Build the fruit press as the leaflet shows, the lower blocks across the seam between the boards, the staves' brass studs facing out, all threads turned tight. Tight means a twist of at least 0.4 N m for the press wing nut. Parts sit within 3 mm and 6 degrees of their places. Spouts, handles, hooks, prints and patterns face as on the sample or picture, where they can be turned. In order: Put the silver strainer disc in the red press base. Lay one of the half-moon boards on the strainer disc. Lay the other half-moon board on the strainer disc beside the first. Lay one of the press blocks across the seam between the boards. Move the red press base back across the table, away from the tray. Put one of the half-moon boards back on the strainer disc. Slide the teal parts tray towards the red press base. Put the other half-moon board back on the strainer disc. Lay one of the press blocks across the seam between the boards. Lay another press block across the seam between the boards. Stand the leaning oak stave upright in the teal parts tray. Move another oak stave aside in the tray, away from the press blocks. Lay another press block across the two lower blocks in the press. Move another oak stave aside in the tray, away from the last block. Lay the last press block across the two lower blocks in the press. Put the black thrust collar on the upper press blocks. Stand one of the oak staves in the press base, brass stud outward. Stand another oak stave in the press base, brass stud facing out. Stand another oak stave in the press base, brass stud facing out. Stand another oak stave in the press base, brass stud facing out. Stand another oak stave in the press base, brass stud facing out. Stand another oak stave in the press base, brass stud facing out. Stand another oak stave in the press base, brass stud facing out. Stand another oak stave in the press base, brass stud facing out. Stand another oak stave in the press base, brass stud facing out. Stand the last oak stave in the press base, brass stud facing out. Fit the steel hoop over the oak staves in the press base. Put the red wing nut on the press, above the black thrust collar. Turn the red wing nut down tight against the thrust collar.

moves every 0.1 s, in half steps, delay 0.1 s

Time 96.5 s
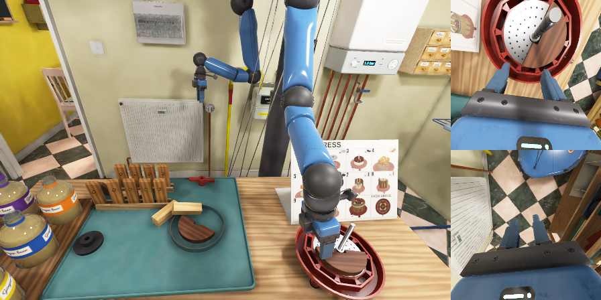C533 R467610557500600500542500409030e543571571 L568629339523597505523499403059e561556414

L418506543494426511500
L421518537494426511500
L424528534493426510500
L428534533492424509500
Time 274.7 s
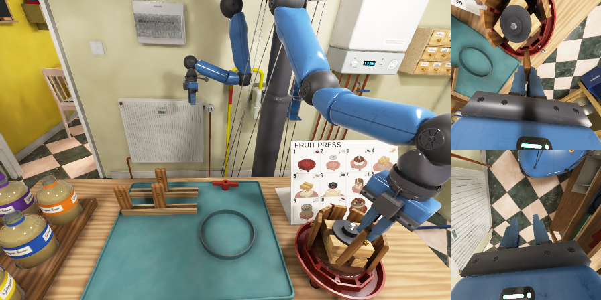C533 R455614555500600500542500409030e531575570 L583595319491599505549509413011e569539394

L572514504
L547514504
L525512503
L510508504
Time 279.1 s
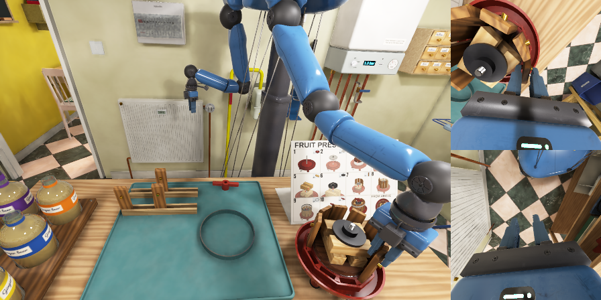C533 R455626555500600500542500409030e531587570 L598618322500600500550500413021e574554398

hold
hold
hold
L500484500
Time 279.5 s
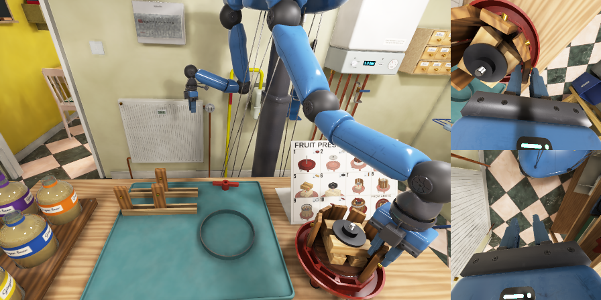C533 R455626555500600500542500409030e531587570 L598618322500600500550500413021e574554398

L500468500
L492460503
L479458504500502500503
L452464509
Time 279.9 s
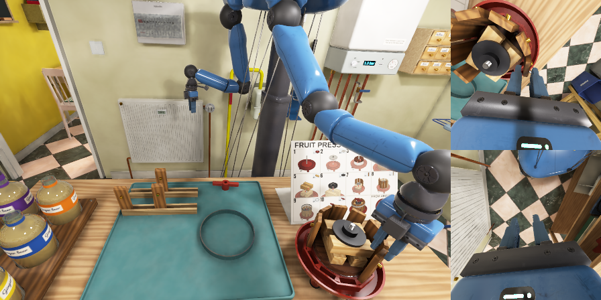C533 R455626555500600500542500409030e531587570 L597612322500600500550500413021e573555398

L428472513500504500500
L404484520500506500500
L391490524500508500500
L387500529501508501500
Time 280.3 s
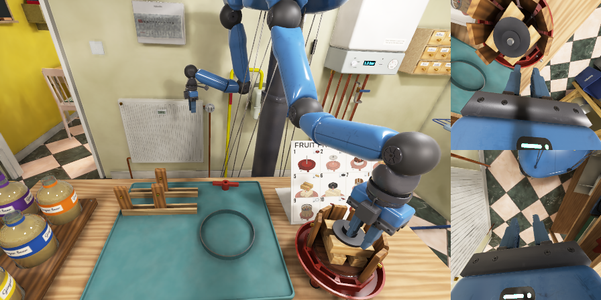C533 R455626555500600500542500409030e531587570 L579606325501600499546499411024e566562402

L387506532501508501500
L388510536500510500500
L390512537500510500500
L390514540501510501500
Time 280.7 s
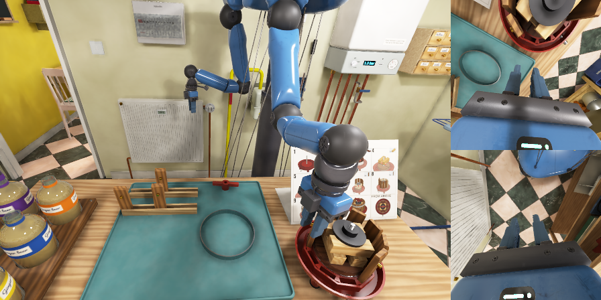C533 R455626555500600500542500409030e531587570 L554608332501600499540499408024e554569409

L390514540501510501500
L390514543500510500500
L391512544500512500500
L391508544501512501500
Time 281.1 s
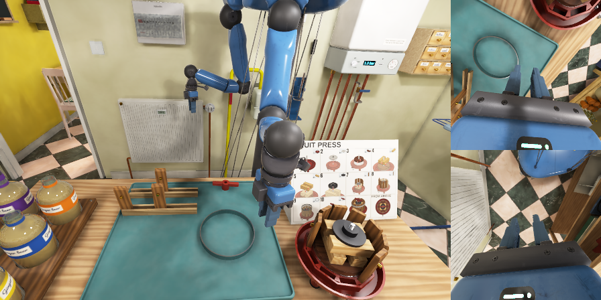C533 R455626555500600500542500409030e531587570 L530611341501600499533499405024e544575416

L390506543501510501500
L393504543501510501500
L393500543500510500500
L393496546500510500500
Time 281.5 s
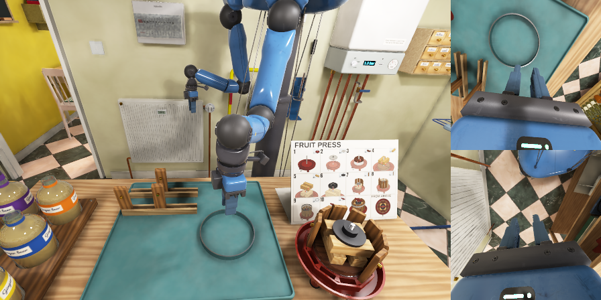C533 R455626555500600500542500409030e531587570 L506612350501600500525500403024e535576421

L391496550500510503500
L393496551500510503500
L394498553500510500500
L398502557500510500500
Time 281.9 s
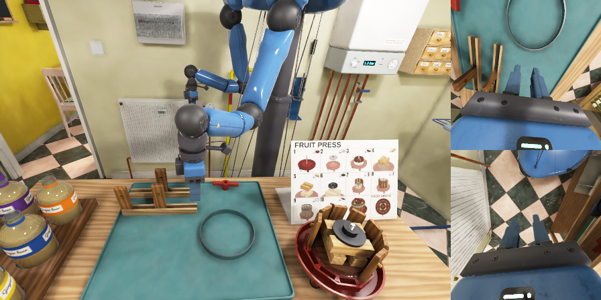C533 R455626555500600500542500409030e531587570 L482611361501600499517499402024e525576425

L401504560501508501500
L405510561501508501500
L414516561
L431522553499504501500
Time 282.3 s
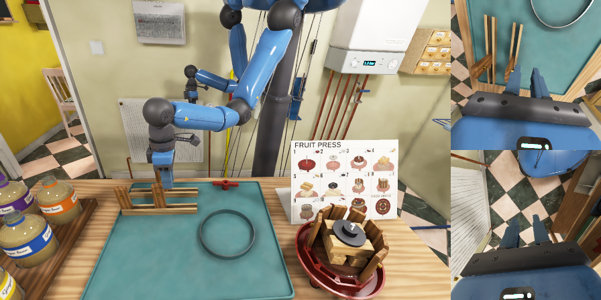C533 R455626555500600500542500409030e531587570 L460613374501600500511500401024e515574429

L448526541500504500500
L469524526501502501500
L486520511
L497514503
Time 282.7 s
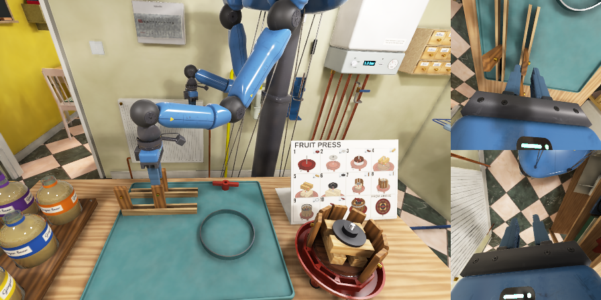C533 R454626555500600500542500409030e531587570 L450618382501600500509500400024e510573432

L500506500
hold
hold
hold
L500516500
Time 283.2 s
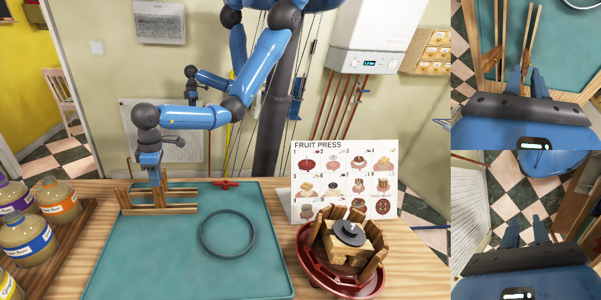C533 R455626555500600500542500409030e531587570 L450620382500600500509500400024e510573433

L500532500
L501532501
L501522501
L500510500
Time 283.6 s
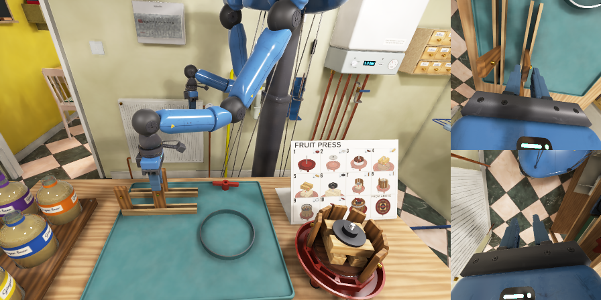C533 R455626555500600500542500409030e531587570 L450625382500600500509500400024e511574433

hold
hold
L500498500500500500476
hold
hold
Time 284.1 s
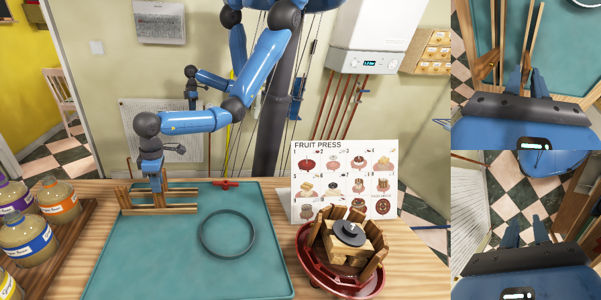C533 R455626555500600500542500409030e531587570 L450626382500600500509500400024e511574433

hold
L500500500
hold
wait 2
L500486500
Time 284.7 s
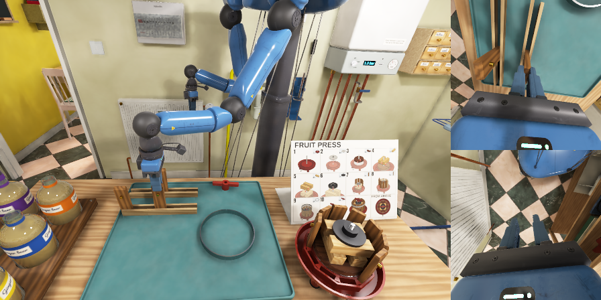C533 R455626555500600500542500409030e531587570 L450626382500600500509500400011e511574433

L500470500
L501458499
L504454496
L515456484
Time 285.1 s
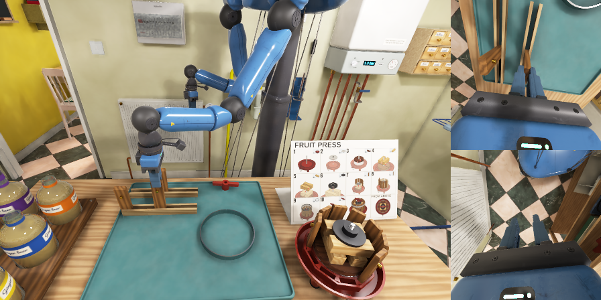C533 R454626555500600500542500409030e531587570 L450621382500600500509500400011e510573433

L531462469501502499500
L554470449
L570478435501502499500
L583488430501504499500
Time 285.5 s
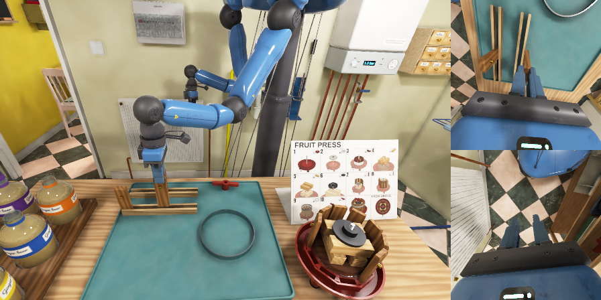C533 R454626555500600500542500409030e531587570 L457612375501600500509500400011e512572429

L589492430501504499500
L593494432501504499500
L596494432501504499500
L597496433503506497500
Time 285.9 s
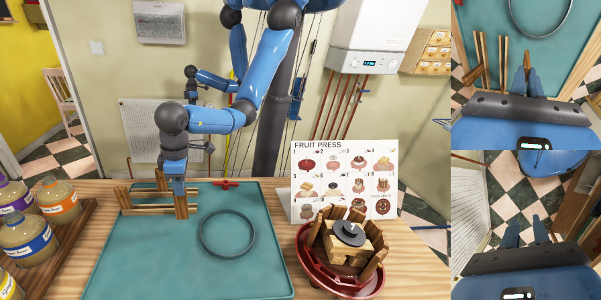C533 R455626555500600500542500409030e531587570 L476610360501600502506502400011e520572422

L596496435503506497500
L595496436501504499500
L596496435501504499500
L596494432503506497500
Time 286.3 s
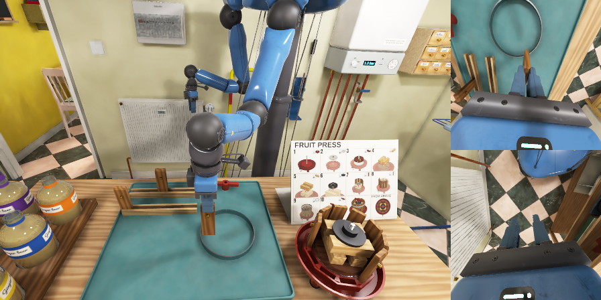C533 R455626555500600500542500409030e531587570 L497610346502600504502504400011e528570414

L594492430
L594490430500504497500
L594490433501506496500
L597490439503506497500
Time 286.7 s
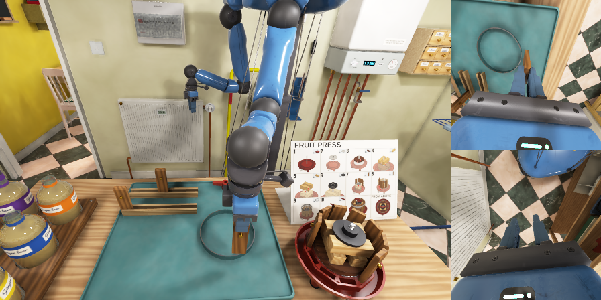C533 R455626555500600500542500409030e531587570 L519608331504600506498506400011e536563404

L602492446501504499500
L606494456501504499500
L610496466500504497500
L613500477500504497500
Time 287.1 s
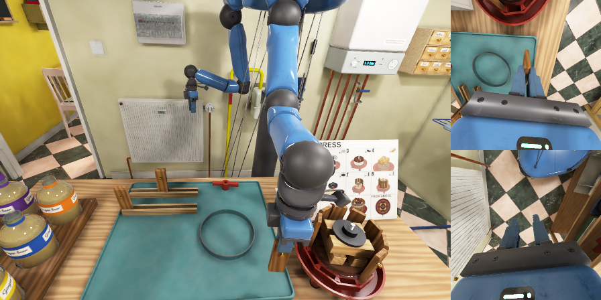C533 R455626555500600500542500409030e531587570 L541607319506600508494508401011e545553394

L616504488501504499500
L613504494501504499500
L605506500501504499500
L589508504
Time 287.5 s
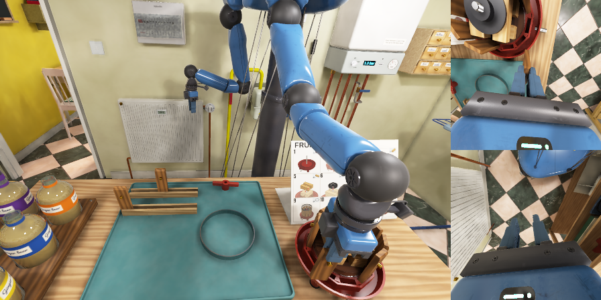C533 R455626555500600500542500409030e531587570 L567608316507599509491509401011e557548390

L571510505500502497500
L547508504
L525506503
L511504500
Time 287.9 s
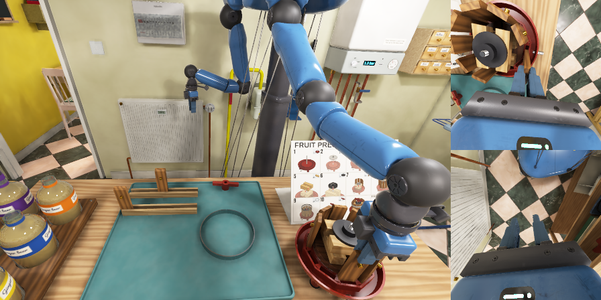C533 R455626555500600500542500409030e531587570 L583610317508599509490510401011e565546390

hold
L501500501
hold
hold
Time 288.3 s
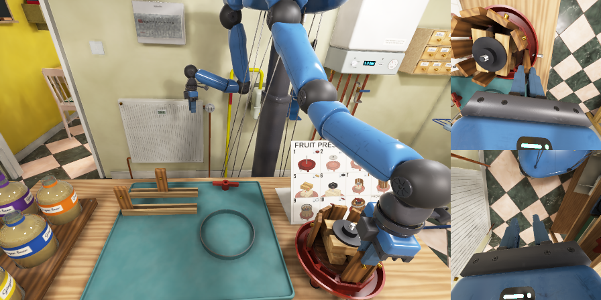C533 R455626555500600500542500409030e531587570 L584611317508599509490510401011e565545390

hold
L500502500
L500506500
L500508503
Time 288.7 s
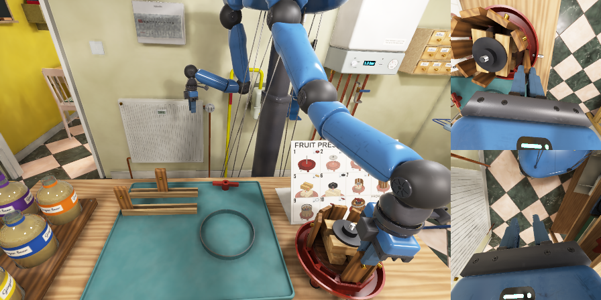C533 R455626555500600500542500409030e531587570 L584611317508599509490510401011e565545390

L499508501
L499504499
L497500497
L494502497497500500500
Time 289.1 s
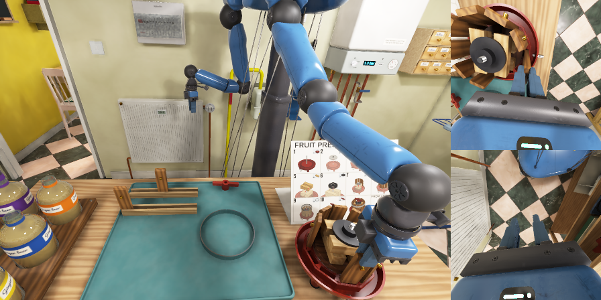C533 R455626555500600500542500409030e531587570 L584613317508599509490510401011e565545390

L496502499496500501500
L499504501494500506500
L503506503493500507500
L503510503493500507500
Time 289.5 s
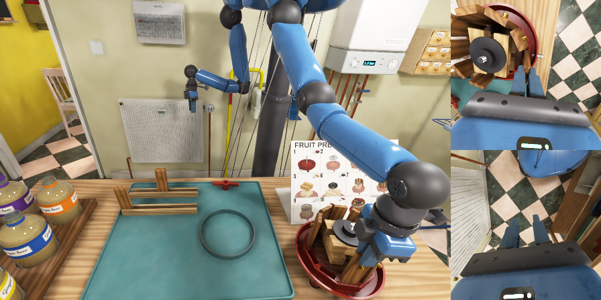C533 R455626555500600500542500409030e531587570 L584613317507599507490508401011e565547391

L503512503494500506500
L501508504494500506500
L501506504494500506500
L503506506494500506500
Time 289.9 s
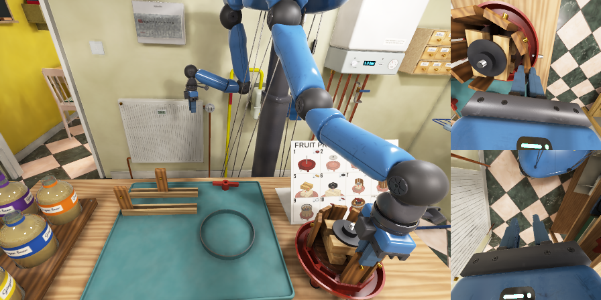C533 R455626555500600500542500409030e531587570 L585615318505600503490504401011e566552394

L503506506494500506500
L503508506496500504500
L503508503497500503500
L501508501
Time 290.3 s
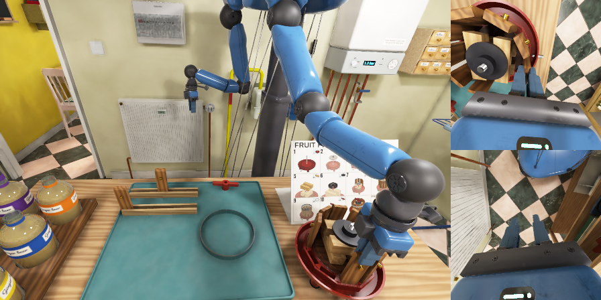C533 R455626555500600500542500409030e531587570 L586617319502600500490500401011e567556397

L500510500501500501510
L499508501
hold
hold
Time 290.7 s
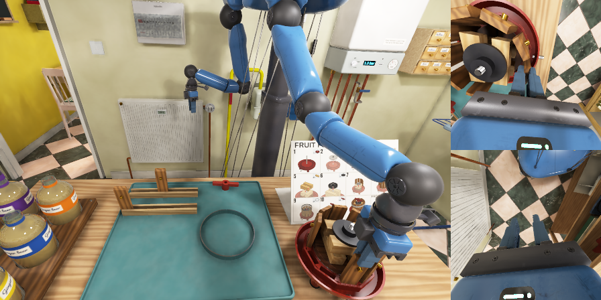C533 R455626555500600500542500409030e531587570 L586618319501600500490500401011e568556397

L500500500
hold
hold
hold
L501484501
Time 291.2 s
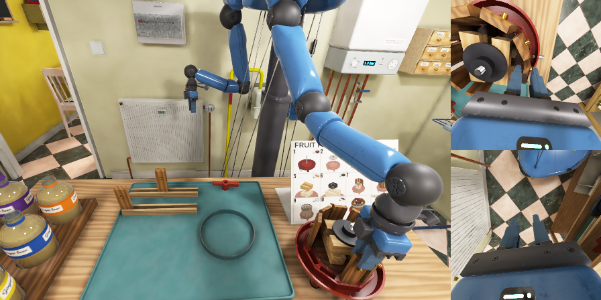C533 R455626555500600500542500409030e531587570 L586618319501600500490500401021e568556397

L499468501
L493466501
L480470503500500500503
L460470506
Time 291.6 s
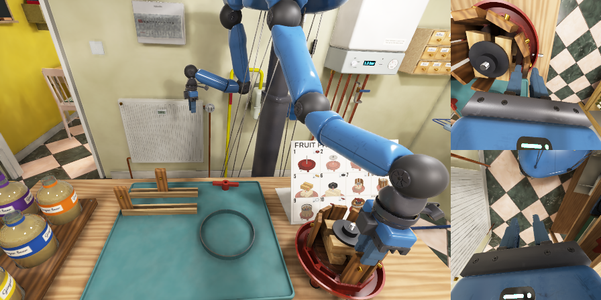C533 R455626555500600500542500409030e531587570 L586613319501600500490500401021e567556398

L439466507
L417462510500498500500
L398460512
L385466513503498500500
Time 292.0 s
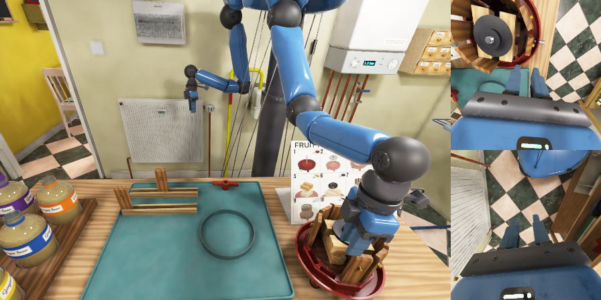C533 R455626555500600500542500409030e531587570 L573606321501600499490499400024e561560399

L381470512503496500500
L378478512503496500500
L380484510504496501500
L378486509503496503500
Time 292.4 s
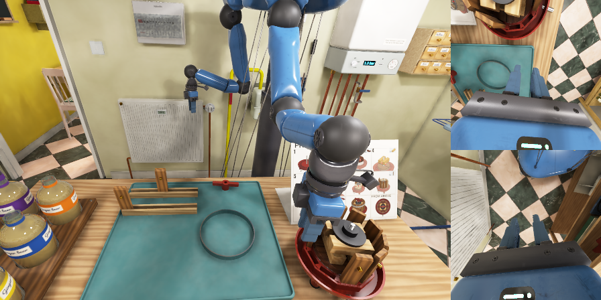C533 R455626555500600500542500409030e531587570 L547599323502600501493501400024e549561400

L378488512501496501500
L378490515501496501500
L377490516503496500500
L377486519503494500500
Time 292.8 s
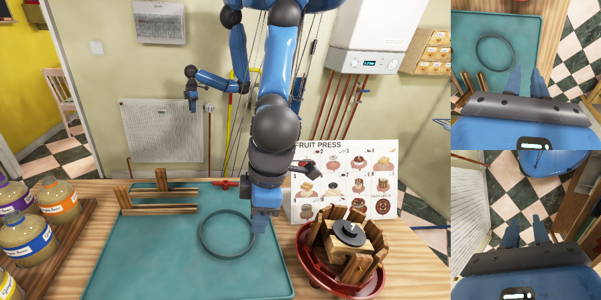C533 R455626555500600500542500409030e531587570 L520597325501600502496502400024e536559399

L380482522501494501500
L383480527501496501500
L384476532501496501500
L384474537501496501500
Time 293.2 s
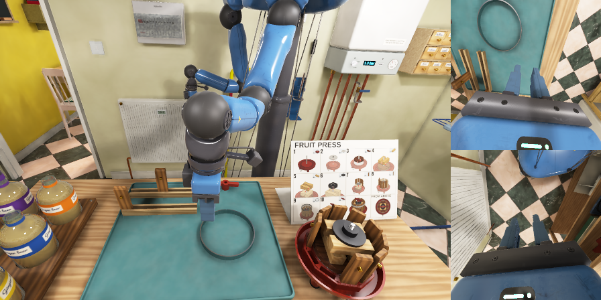C533 R454626555500600500542500409030e531587570 L493593330501600504500504400024e523553399

L386474544503496500500
L390474551503496500500
L394476558501496501500
L398480565501496501500
